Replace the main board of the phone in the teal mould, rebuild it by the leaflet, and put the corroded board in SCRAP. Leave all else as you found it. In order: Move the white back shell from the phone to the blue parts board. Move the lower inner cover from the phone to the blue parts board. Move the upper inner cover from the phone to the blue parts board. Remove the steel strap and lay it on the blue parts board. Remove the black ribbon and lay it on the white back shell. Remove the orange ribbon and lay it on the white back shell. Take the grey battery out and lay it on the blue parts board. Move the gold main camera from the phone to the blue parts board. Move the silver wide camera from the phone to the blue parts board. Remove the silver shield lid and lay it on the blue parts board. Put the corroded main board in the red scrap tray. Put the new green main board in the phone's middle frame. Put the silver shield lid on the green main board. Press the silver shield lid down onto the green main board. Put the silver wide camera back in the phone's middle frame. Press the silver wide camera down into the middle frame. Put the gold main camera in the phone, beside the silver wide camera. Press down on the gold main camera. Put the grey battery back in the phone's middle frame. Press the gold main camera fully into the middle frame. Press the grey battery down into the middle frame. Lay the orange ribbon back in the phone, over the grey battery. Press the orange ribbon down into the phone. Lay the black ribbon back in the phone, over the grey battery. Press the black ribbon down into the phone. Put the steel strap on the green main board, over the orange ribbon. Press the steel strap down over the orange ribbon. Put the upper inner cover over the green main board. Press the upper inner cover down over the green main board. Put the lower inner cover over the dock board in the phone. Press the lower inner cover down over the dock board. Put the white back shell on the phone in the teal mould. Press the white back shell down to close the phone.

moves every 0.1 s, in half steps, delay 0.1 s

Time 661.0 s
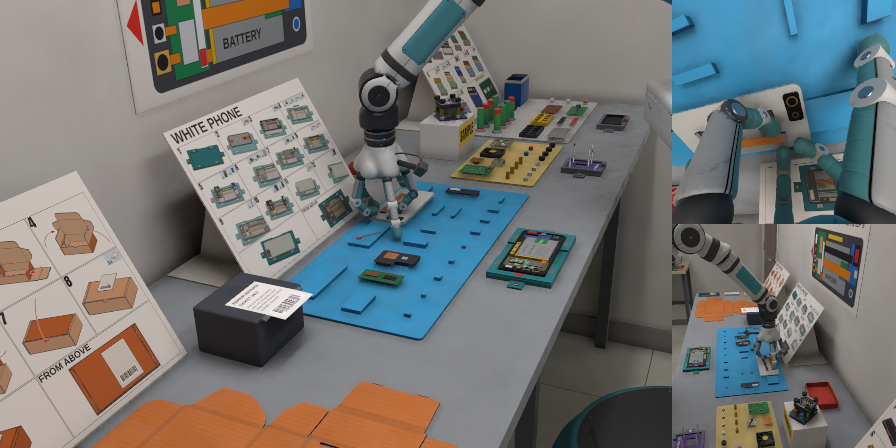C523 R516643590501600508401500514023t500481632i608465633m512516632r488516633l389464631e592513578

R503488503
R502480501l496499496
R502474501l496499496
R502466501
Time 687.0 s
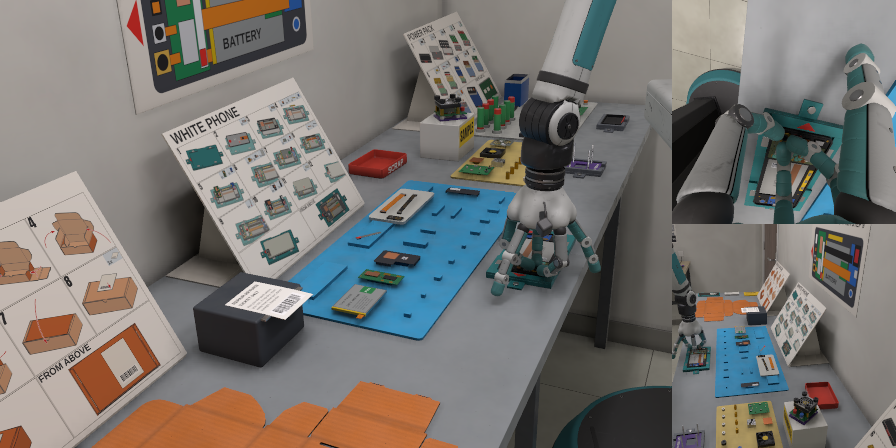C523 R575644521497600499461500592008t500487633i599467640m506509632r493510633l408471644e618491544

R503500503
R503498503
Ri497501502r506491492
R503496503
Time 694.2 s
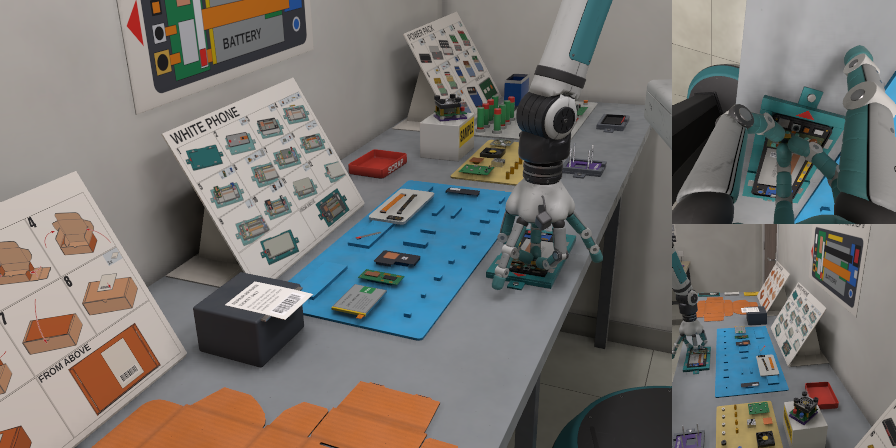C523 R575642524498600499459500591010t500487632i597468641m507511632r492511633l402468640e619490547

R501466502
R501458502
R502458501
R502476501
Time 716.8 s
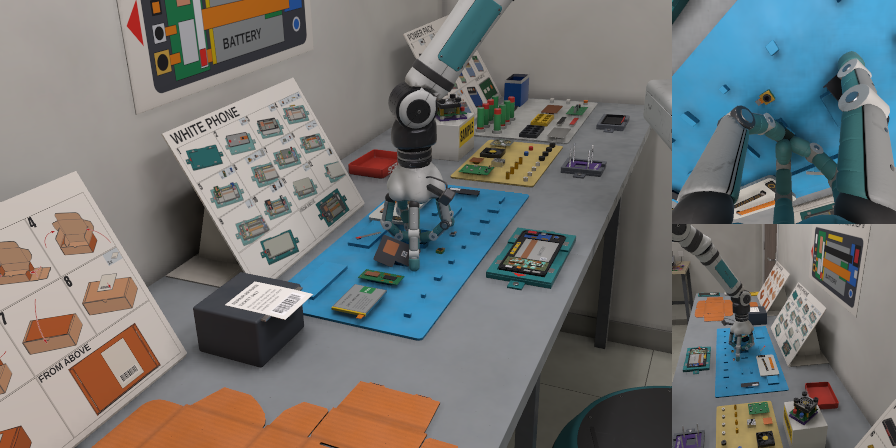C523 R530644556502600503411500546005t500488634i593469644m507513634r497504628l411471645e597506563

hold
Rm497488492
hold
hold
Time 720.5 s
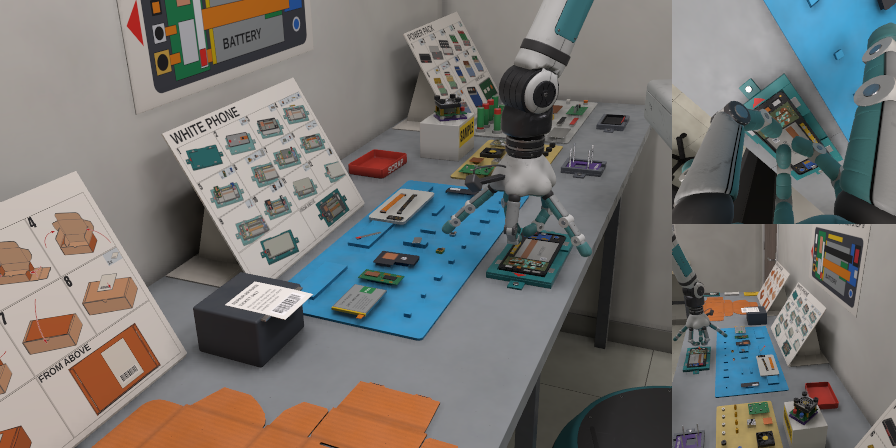C523 R569634531499600501546500589018t500483633i613464629m510514633r490513632l388463629e622486553

hold
hold
hold
R501514502
R501530502
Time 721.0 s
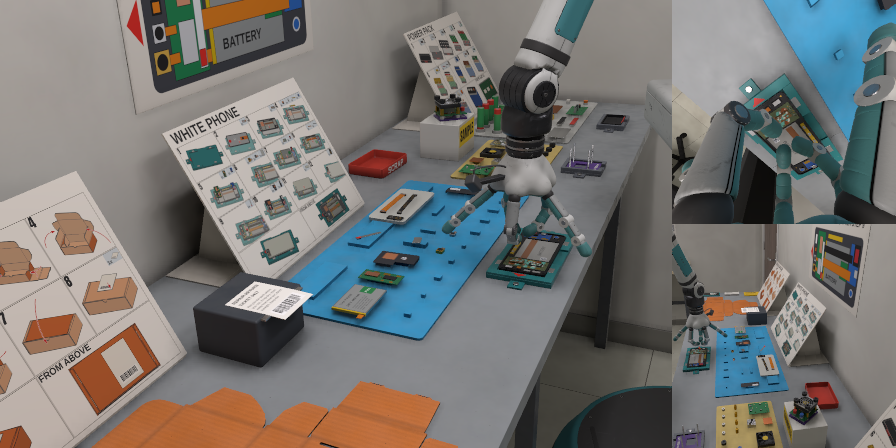C523 R569634531498600501547500588018t500483633i613464629m510514633r490513632l388463629e622486552

R501538502
R500536500499500502500
R502528501
R504518501
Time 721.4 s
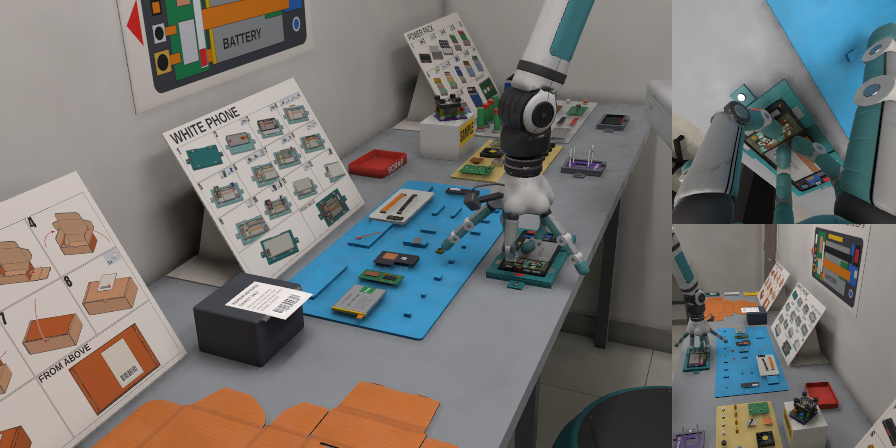C523 R569643531498600501547500588018t500483633i613464629m510514633r490513632l388463629e616490550

R503512503
R501508502
hold
hold
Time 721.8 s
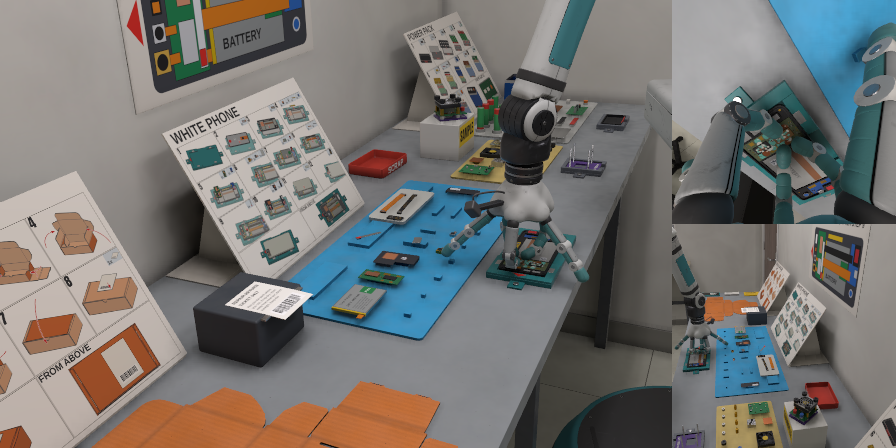C523 R569645531498600501547500588017t500483632i613464629m510514633r490513632l388463629e614492549

Rt500501500m500499500
Rt500504500m497496500r503497500
Rt500505500
Rm497496500
Rt500499500m499498500r502496500
Rt500501499i499500501m499498499r500499499l501500501
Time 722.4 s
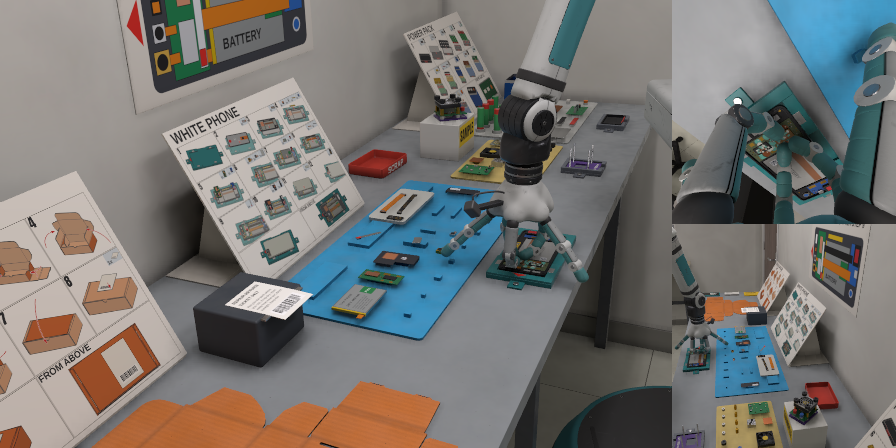C523 R569645531498600501547500588011t500486633i613464629m508510633r493510633l388463629e614492549

Rt500503498i494501505m498498498r501498498l506502505
R504500501
R504498501t500504498i494502505l506502505
Ri494502505m499497498l506502505
R503496503i494502505l506502505
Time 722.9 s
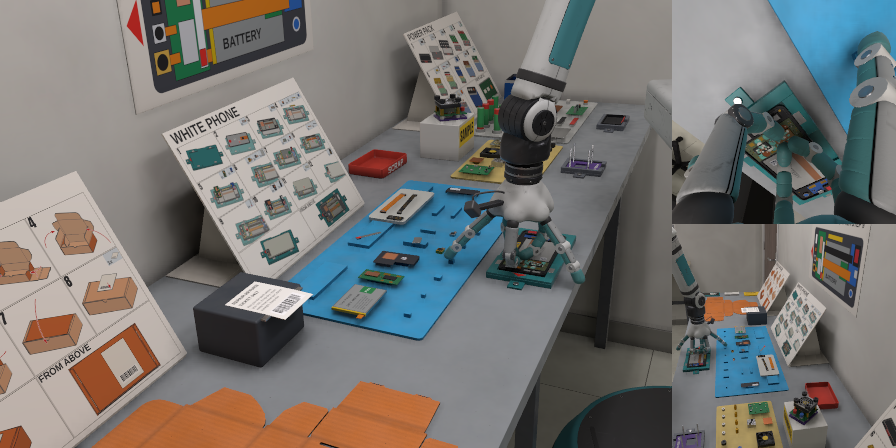C523 R569645531498600501547500588010t500487632i607465634m507511633r492511632l394465634e614492549

R503494503i494502504l506502504
R504494501l505502503
R504490501
R501486502i496501502l504502503
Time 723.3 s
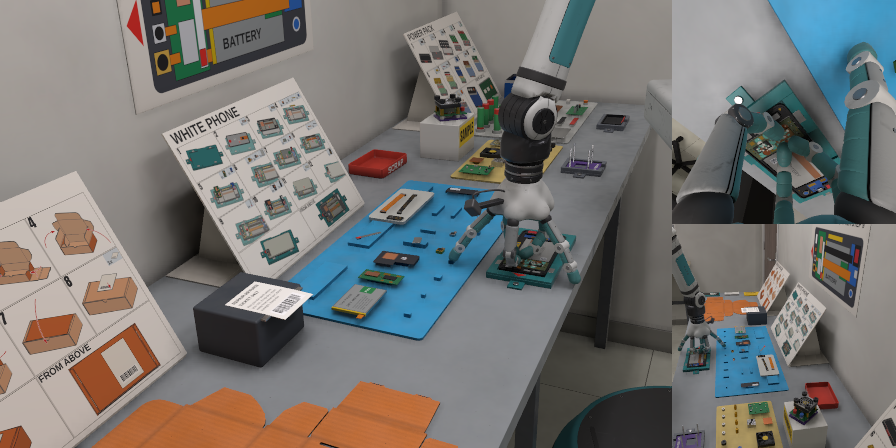C523 R569644531498600501547500588010t500487633i600467639m507511633r493511632l401468640e615492549

R501478502
R502472501
R502462501i498501501
R502456501
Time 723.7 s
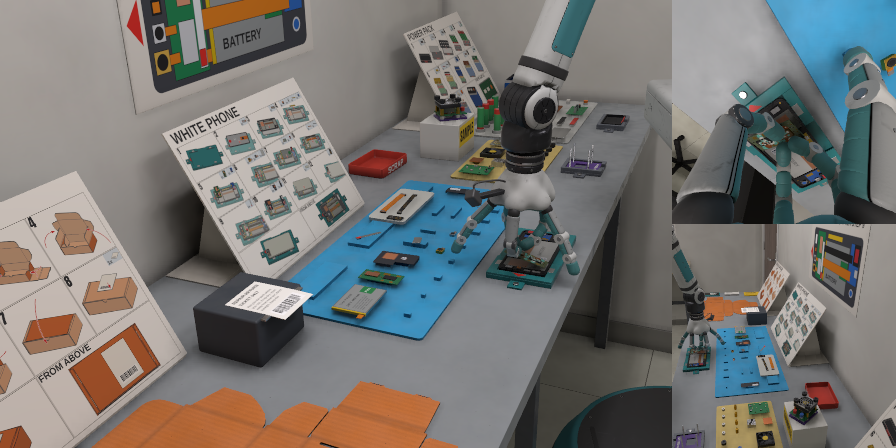C523 R569639531498600501547500588009t500487633i597468641m507511633r493509631l404469642e618489551

R501468502
R501486502
hold
hold
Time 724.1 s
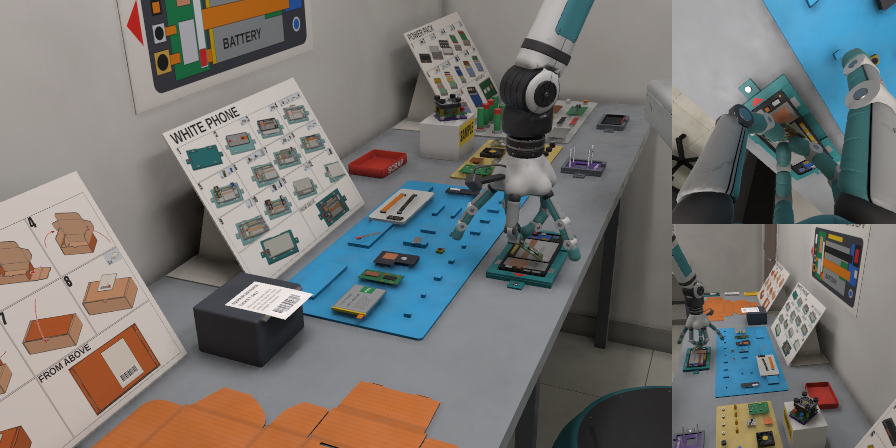C523 R569634531498600501547500588009t500487632i596469641m507511633r493509631l404469642e622486553

hold
R502498501
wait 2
R502476509500496500500
R502458521500492500500
R502462557500478500500
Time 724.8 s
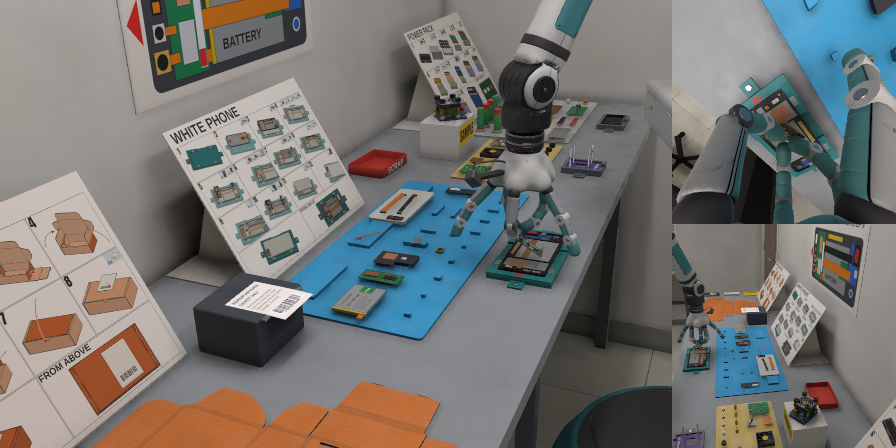C523 R569631532498600501545500589009t500487632i596469641m507511633r493509631l404469642e623485553

R502476592501464498500
R502488615501454498500
R501496625500448500500
R502498628500448500500
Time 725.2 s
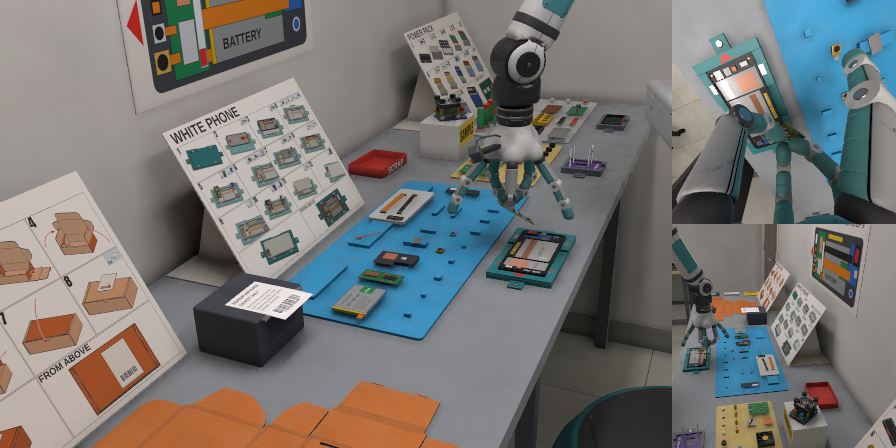C523 R569627553499600500517500598009t500487632i596469641m507511633r493509631l404469642e628481563

R502498628502448499500
R502500630502446499500
R502500630502446499500
R502498630502448501500m498496497
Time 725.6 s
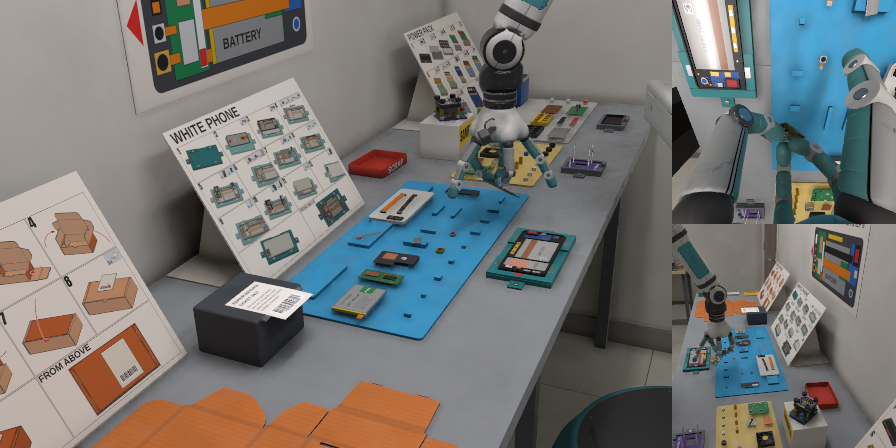C523 R569627581499600499477501597009t500487632i596469641m507511633r493509631l404469642e628480574

R502498630502448501500
R502500630502446499500
R500500629502446499500
R496498630502448501500
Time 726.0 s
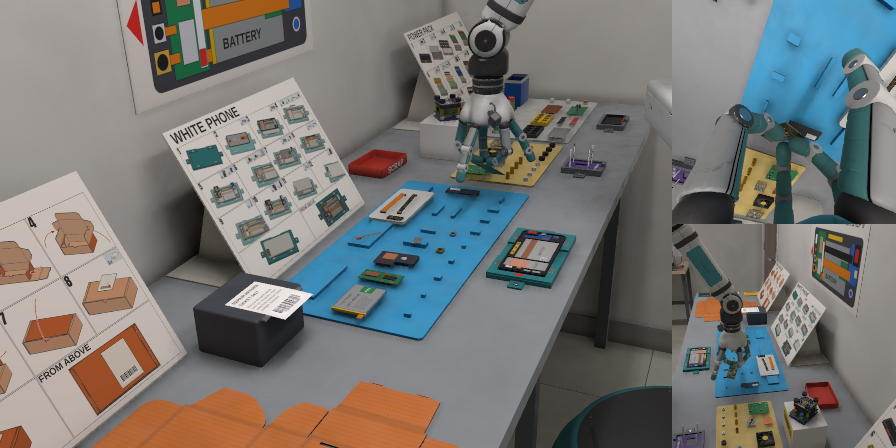C523 R569627609500600499441501581009t500487632i596469641m507511633r493509631l404469642e627482586

R490498628502450501500
R471500623502456499500
R450500615502464499500
R427500602502476501500
